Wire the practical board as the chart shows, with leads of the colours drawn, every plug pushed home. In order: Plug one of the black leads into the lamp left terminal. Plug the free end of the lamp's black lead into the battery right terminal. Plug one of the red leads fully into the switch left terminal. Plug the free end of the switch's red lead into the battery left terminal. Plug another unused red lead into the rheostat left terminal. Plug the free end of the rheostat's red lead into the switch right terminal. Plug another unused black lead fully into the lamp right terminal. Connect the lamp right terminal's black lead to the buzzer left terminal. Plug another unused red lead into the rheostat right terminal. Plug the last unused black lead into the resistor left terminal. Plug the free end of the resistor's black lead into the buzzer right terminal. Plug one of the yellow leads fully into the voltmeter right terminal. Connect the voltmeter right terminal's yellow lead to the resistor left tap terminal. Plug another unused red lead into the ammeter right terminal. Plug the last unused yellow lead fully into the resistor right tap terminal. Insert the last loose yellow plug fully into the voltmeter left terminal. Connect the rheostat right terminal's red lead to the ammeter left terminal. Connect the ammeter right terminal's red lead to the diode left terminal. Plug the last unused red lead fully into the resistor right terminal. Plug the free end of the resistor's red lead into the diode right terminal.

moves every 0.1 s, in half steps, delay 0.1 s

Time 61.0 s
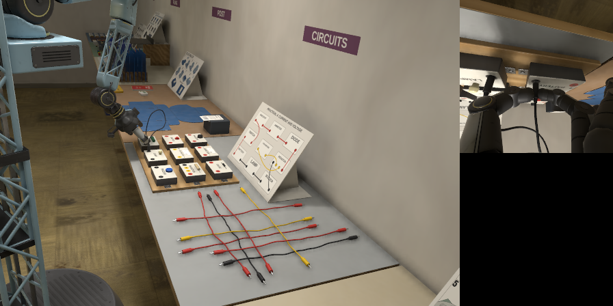C523 R415654648555576536448497585005t500483656i530626656m500512660r470623658e395492652

hold
R503510500
hold
hold
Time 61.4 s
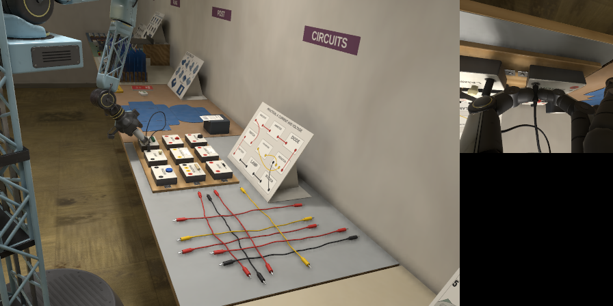C523 R415655648555576536448497585005t500483656i530626656m500512660r470623658e395493652

hold
R503506500t500503499m500494498r500502498
Rt500499500m500499500r500501500
Rm500501500
Rt500499500
Rt500499500m500501500
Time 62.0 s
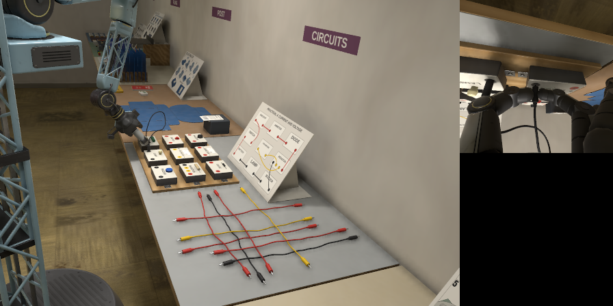C523 R415655648555576536448497585008t500482656i530626656m500513660r470623659e396493652

Rt500498500m500501500
Rm500501500
R500496500t500498500
R497480497t500499500e504482495
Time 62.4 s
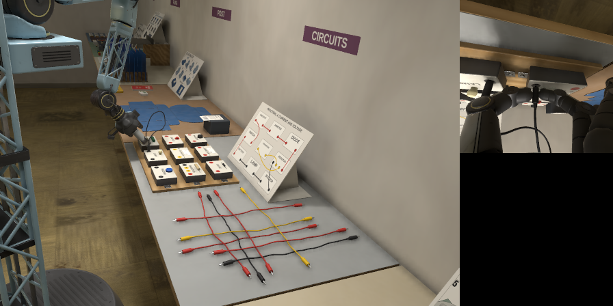C523 R415656648555576536448497585011t500481656i530626656m500514660r470623659e396493652

R493464496t500501500e502464494
R498462499
R503472503t500502500
R505486504t500501501m500502500
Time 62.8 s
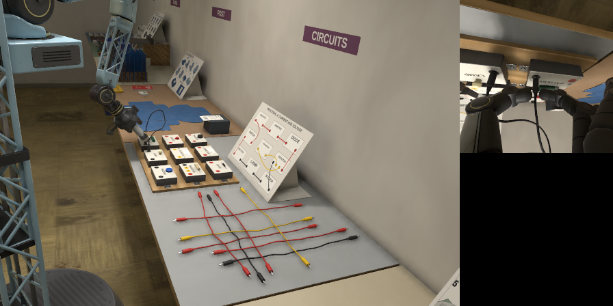C523 R415649648555576536448497585011t500481656i530626656m500515660r470623659e396486651

Ri500499501
Rr500502498
Rt500500501
Rt500501501m500498500
Rt500505501m500495500
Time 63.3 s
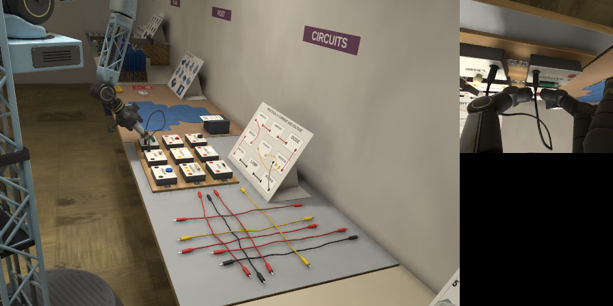C523 R415648648555576536448497585012t500482657i530625656m500516660r470622659e396485651

hold
Rt500505500m500495500
Rt500504500m500495500
Rt500504500m500495500
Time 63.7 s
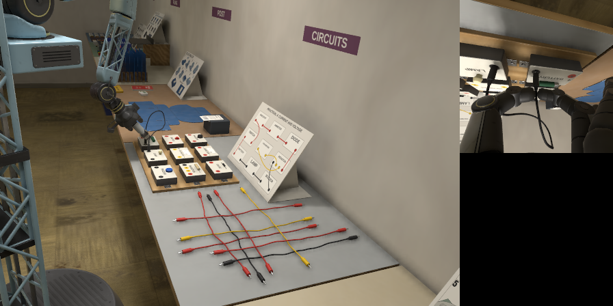C523 R415648648555576536448497585001t500486658i530625657m500511660r470622659e396485651

Rt500504500m500495500
Rt500500499m500494499
Rt500506496i500497503m500489494r500501499
R500502500t500513492i500493506m500480487r500497502
